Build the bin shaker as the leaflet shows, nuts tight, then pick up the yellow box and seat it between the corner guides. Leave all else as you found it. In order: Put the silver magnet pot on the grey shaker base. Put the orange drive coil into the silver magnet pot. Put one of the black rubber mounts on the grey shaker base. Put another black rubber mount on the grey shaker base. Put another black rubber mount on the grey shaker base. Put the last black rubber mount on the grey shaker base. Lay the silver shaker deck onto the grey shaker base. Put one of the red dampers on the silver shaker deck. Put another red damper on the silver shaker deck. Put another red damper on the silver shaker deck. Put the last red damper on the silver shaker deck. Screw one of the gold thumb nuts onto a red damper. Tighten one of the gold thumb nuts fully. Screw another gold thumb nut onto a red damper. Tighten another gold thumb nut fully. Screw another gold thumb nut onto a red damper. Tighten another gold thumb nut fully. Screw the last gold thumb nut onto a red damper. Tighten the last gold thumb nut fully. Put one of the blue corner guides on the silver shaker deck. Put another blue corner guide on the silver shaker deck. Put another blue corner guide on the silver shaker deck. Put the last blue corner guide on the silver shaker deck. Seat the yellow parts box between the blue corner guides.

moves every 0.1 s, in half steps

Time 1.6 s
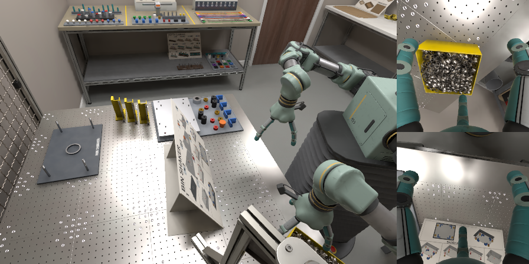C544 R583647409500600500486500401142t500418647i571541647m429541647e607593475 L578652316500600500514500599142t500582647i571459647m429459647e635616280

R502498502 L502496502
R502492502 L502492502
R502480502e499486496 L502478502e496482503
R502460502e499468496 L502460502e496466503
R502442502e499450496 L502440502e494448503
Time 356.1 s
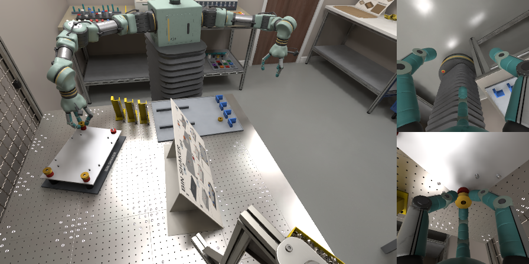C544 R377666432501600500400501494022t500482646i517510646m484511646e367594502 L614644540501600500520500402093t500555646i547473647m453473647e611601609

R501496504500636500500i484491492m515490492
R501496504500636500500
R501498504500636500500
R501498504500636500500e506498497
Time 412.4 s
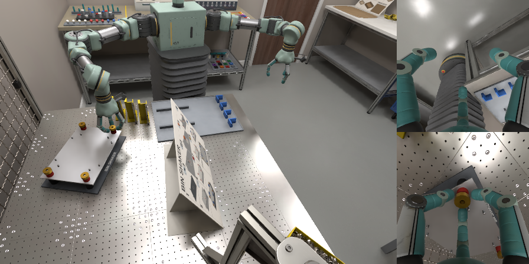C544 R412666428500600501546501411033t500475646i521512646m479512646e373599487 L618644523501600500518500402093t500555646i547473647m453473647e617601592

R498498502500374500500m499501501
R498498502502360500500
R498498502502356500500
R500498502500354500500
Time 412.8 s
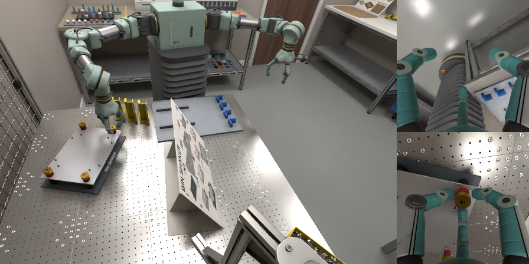C544 R412666428499600502595501470035t500474647i522513647m478513647e374597486 L618644523501600500518500402093t500555646i547473647m453473647e617601592

R500496502500354500500
R501496504500354500500
R501496504500354500500
R500496502500354500500
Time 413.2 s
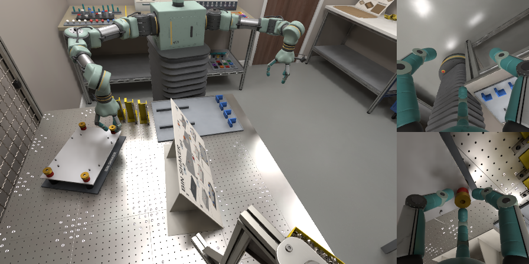C544 R412666428499600501586501551035t500474647i522513647m478513647e374595486 L618644523501600500518500402093t500555646i547473647m453473647e617601592

R500498502500354500500e506486499
R498498502500354500500
R498498502500354500500
R498496502500354500500
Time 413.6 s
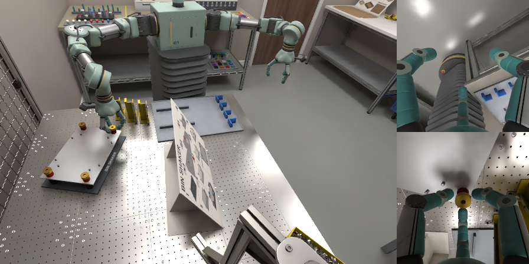C544 R412666428498600500520501598035t500474647i522513647m478513647e374593486 L618644523501600500518500402093t500555646i547473647m453473647e617601592

R500498502500354500500
R500498502500354500500
R498498502500356500500
R498496502500356500500
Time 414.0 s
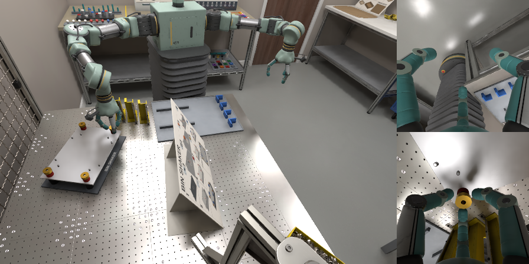C544 R412666428499600499441500581035t500474647i522513647m478513647e374592487 L618644523501600500518500402093t500555646i547473647m453473647e617601592

R498496502500354500500e507486497
R498496502500354500500
R500496502500354500500
R498498502500354500500
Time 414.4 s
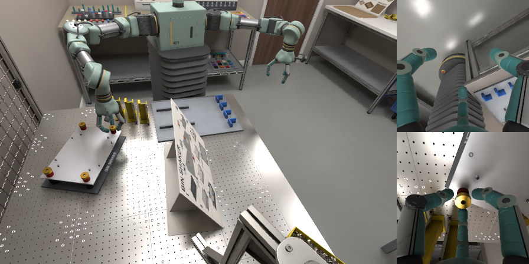C544 R412666428500600499402500521035t500474647i522513647m478513647e374590487 L618644523501600500518500402093t500555646i547473647m453473647e617601592

R498498502500354500500
R498498502500354500500
R498498502500354500500
R498498502500354500500t500504500i496498500m505497500
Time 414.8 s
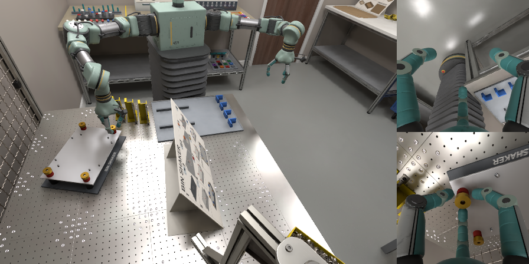C544 R412666428501600499419500441035t500474647i522513647m478513647e374590487 L618644523501600500518500402093t500555646i547473647m453473647e617601592

R500496502502354500500t500505500i495498500
R500496502502362500500t500505500i495497500m505497500
R500496502500404500500t500505500i495497500m505497500
R500498502500458500500t500503500i498499500m502499499
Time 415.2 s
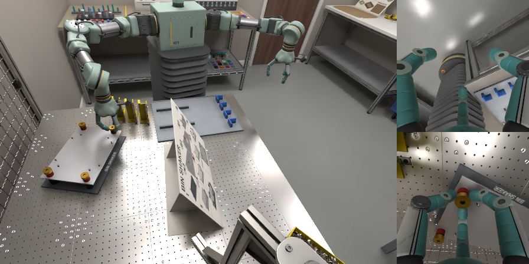C544 R412666428501600501483501401025t500480647i517510647m482510648e375589486 L618644523501600500518500402093t500555646i547473647m453473647e617601592

R500498502500530500500t500505498i494496497m508496496
R498498502500588500500t500510495i488492493m515493492e506498497
R498498502500626500500t500513493i484490490m519490489
R500496502498640500500t500512494i484492491m517490491
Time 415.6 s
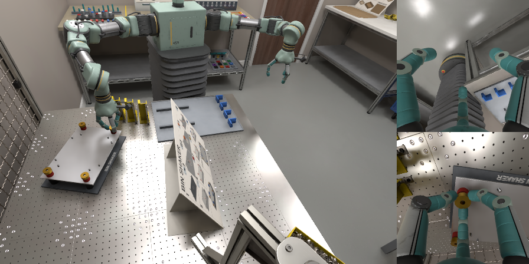C544 R412666428501600500443501418021t500481646i516508646m484510646e375589486 L618644523501600500518500402093t500555646i547473647m453473647e617601592

R500496502498644500500t500510495i485494492m514491492
R500496502498644500500t500512494i484493491m516490491
R500496502500644498500
R500496502500644498500
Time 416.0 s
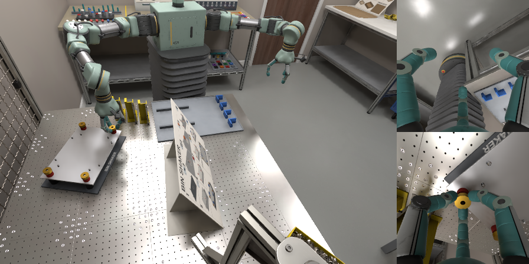C544 R412666428501600499401501486021t500481646i516509646m484510646e374590487 L618644523501600500518500402093t500555646i547473647m453473647e617601592

R500496502500644500500t500511495
R500496502500646500500
R500496502500646500500
R500496502498646500500e507502495
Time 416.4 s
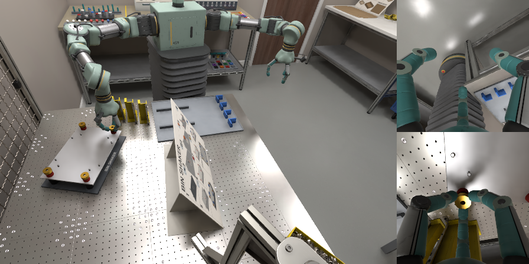C544 R412666428500600499423500564021t500481646i516509646m484510646e374592487 L618644523501600500518500402093t500555646i547473647m453473647e617601592

R500496502498644500500m515489491
R500496502500644500500
R500496502500644500500
R500496502500646500500
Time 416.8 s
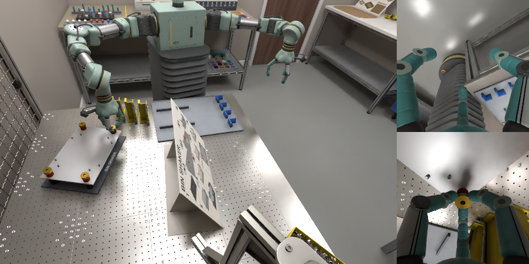C544 R412666428499600499494500600021t500481646i516509646m484510646e374592487 L618644523501600500518500402093t500555646i547473647m453473647e617601592

R500496502500646500500
R500496502500646500500
R500496502500644500500
R500496502500644500500
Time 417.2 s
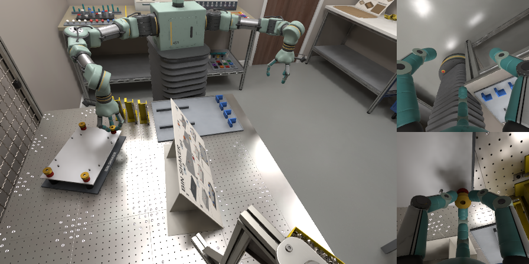C544 R412666428499600501570501571021t500481646i516509646m484510646e374594486 L618644523501600500518500402093t500555646i547473647m453473647e617601592

R500496502500644500500
R500496502500646500500e507506495
R500496502500646500500
R500496502500644500500
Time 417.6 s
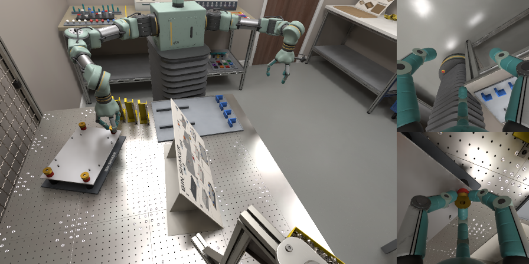C544 R412666428499600501600501496021t500481646i516509646m484509646e374596486 L618644523501600500518500402093t500555646i547473647m453473647e617601592

R500496502500644500500
R500496502500644500500
R500496502500646500500i484494492m515490492
R500496502500638500500t500509496i487495494m511492494
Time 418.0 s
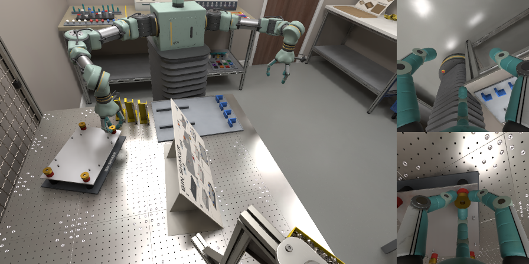C544 R412667428500600501565501424022t500481646i516509646m483509646e373598487 L618644523501600500518500402093t500555646i547473647m453473647e617601592

R500496502500602500500t500503499i496498498m504497498
R500496502500558500500t500499500i501500500m500501500
R498496502500524500500t500498500i502501500m499501500
Rt500497500i503502500m498501500
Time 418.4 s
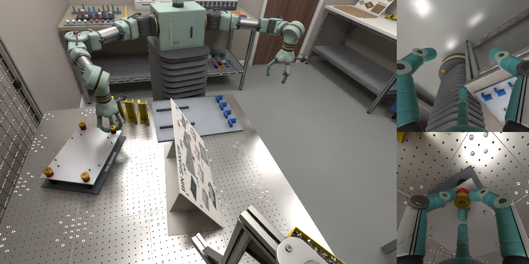C544 R412666428501600501535501406026t500478647i518509646m482510647e373599487 L618644523501600500518500402093t500555646i547473647m453473647e617601592

Rt500497500i503502500m497502500
hold
Ri502502500m497502500
Rt500499500i502502500
R500498502500474500500t500499500
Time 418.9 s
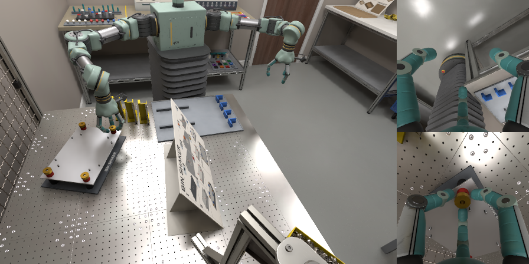C544 R412666428501600501534501406033t500475647i521512646m478513647e373599487 L618644523501600500518500402093t500555646i547473647m453473647e617601592

R500498502500430500500e511486494
R500498502500388500500
R500496502500366500500
R498496502500358500500
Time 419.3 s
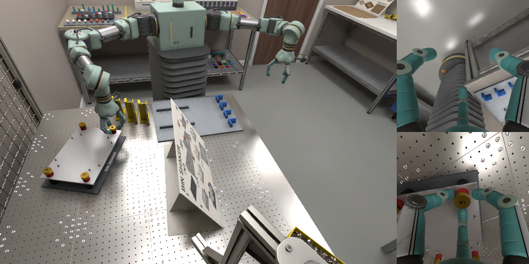C544 R412666428500600502576501434035t500475647i522513646m478513647e374597486 L618644523501600500518500402093t500555646i547473647m453473647e617601592

R500496502500356500500
R498498502500354500500
R500498502500354500500
R500498502500354500500
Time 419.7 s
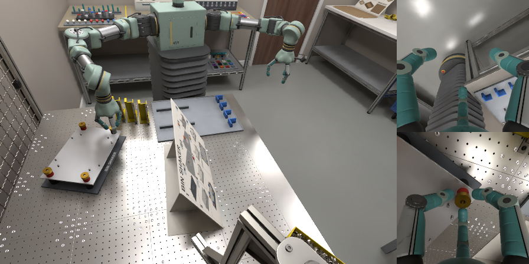C544 R412666428499600501599501511035t500475647i522513646m478513647e374596486 L618644523501600500518500402093t500555646i547473647m453473647e617601592

R501498504500354500500
R500496502500354500500
R498496502500354500500
R498496502500354500500e504486499
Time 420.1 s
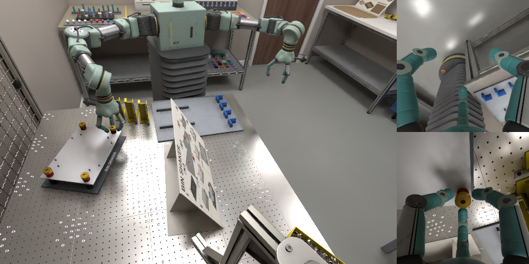C544 R412666428498600500558501581035t500475647i522513646m478513647e374594486 L618644523501600500518500402093t500555646i547473647m453473647e617601592

R498498502500354500500
R500496502500354500500
R500498502500354500500
R498498502500354500500
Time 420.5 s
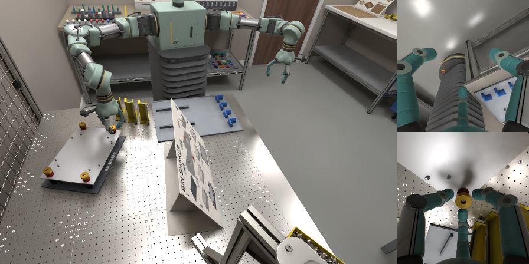C544 R412666428499600499478500598035t500475647i522513646m478513647e374592486 L618644523501600500518500402093t500555646i547473647m453473647e617601592

R498498502500354500500
R498496502500354500500
R498496502500354500500
R498498502500354500500
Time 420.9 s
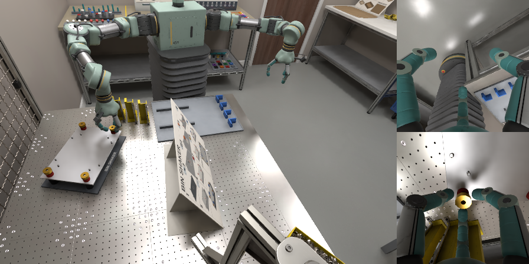C544 R412666428499600499413500549035t500475647i522513646m478513647e374592487 L618644523501600500518500402093t500555646i547473647m453473647e617601592

R498498502500356500500e509486496
R500498502500356500500
R500496502500354500500
R500496502500354500500
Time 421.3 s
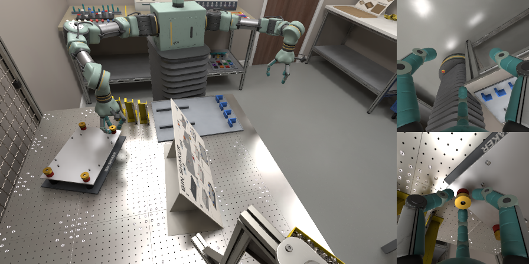C544 R412666428500600499405500469035t500475647i522513646m478513647e374590487 L618644523501600500518500402093t500555646i547473647m453473647e617601592

R498496502502354500500
R498498502500354500500t500505500i494496500m505497500
R498498502500354500500i492495500
R500498502500380500500t500505500i496498500
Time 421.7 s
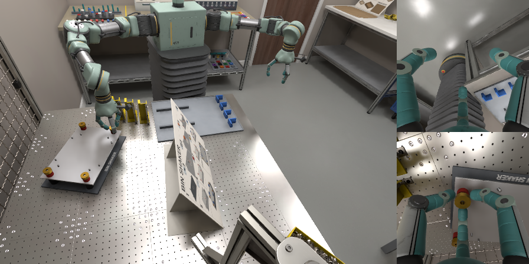C544 R412666428501600500450500413030t500477647i519511646m480512647e375589487 L618644523501600500518500402093t500555646i547473647m453473647e617601592

R500496502t500505500m505497500
R498496502500494500500t500503499i496498498m505498498
R498496502500562500500t500507497i490494496m510495495
R498498502500610500500t500509495i488492494m513494493
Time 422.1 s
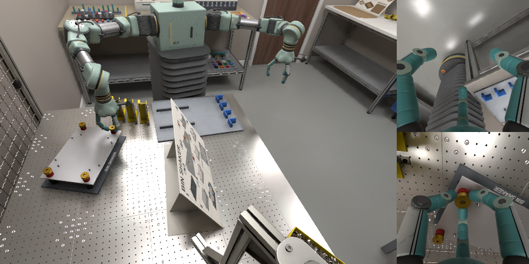C544 R412666428501600500478501403023t500480647i517509646m483510647e375589486 L618644523501600500518500402093t500555646i547473647m453473647e617601592

R500498502500634500500i488494494m511493494
R500496502500642500500
R500496502500644500500t500509496i487494494m512492494e504504497
R501496504500646500500t500511495i486493493m514491492
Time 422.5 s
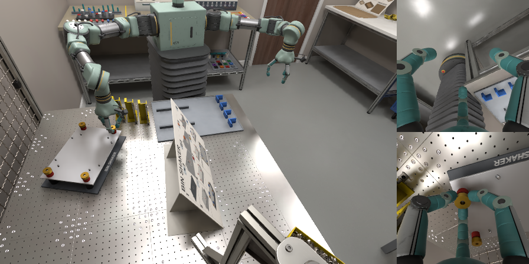C544 R412667428501600500415501447022t500481646i516509646m483510646e374590487 L618644523501600500518500402093t500555646i547473647m453473647e617601592

R501496504498646500500t500512495i484492492m515490492
R501496504498646500500
R500496502498644500500
R500496502500644500500m515490491
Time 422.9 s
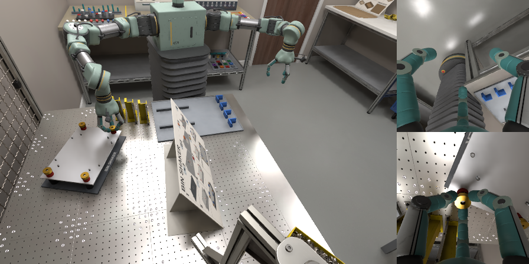C544 R412667428500600499404500527022t500481646i516509646m483510646e374591487 L618644523501600500518500402093t500555646i547473647m453473647e617601592

R500496502500646500500e507506495
R500496502500646500500
R500496502498646500500
R500496502498644500500
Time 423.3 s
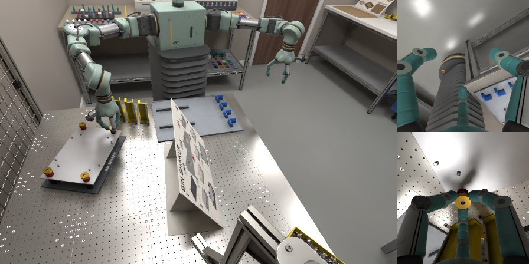C544 R412667428499600499446500584022t500481646i516509646m483510646e374592487 L618644523501600500518500402093t500555646i547473647m453473647e617601592

R500496502498644500500
R500496502500644500500e509504494
R500496502500646498500
R500496502500646500500
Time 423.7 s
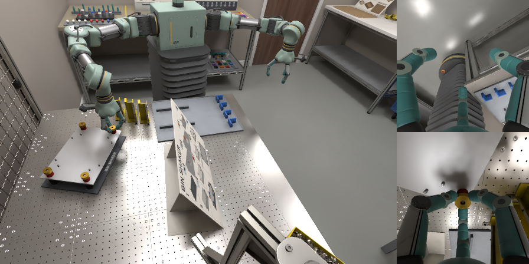C544 R412667428498600500525501597022t500481646i516509646m483510646e374594486 L618644523501600500518500402093t500555646i547473647m453473647e617601592

R500496502500646500500
R500496502500646500500
R500496502498644500500
R500496502498644500500
